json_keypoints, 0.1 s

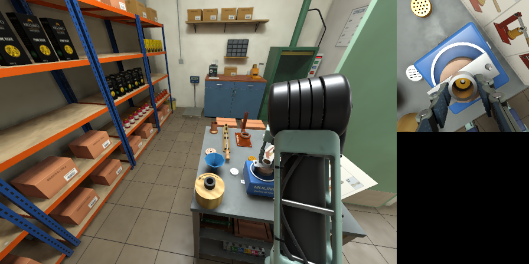R 542 -79 989, -1 -1 -100, -27 -96 1, 43. Base. Head 12 33. Camera 7 154 1468, 82 18 -55, 22 -98 0
{"arm": {"points": [542.9, -78.0, 1109.5, 550.2, -48.5, 989.2, 533.0, -108.9, 989.8]}, "base": [0.0, 0.0, 0.000], "head": [0.217, 0.580]}

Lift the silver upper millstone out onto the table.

{"arm": {"points": [542.9, -78.0, 1123.5, 548.9, -53.1, 1003.2, 534.3, -104.4, 1003.7]}, "base": [-0.1, 0.1, 0.000]}
